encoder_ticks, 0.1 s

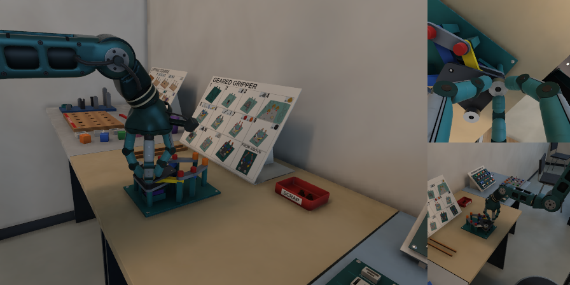R joints -2 8 85 8 -54 168, 490 25 84, -2 0 -100, -98 -20 1, 21, tips 0 -20 151, 16 9 151, -16 9 152. Torso joints 838. Base. Camera 333 -452 318, 53 79 -31, 84 -53 7
2029,2137,3013,2138,1432,3962,21,0,-20,151,16,9,151,-16,9,152,838,0,0,2048

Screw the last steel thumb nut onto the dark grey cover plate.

2028,2136,3018,2136,1430,3962,6,0,-6,145,-1,-1,142,1,-1,142,838,0,0,2048
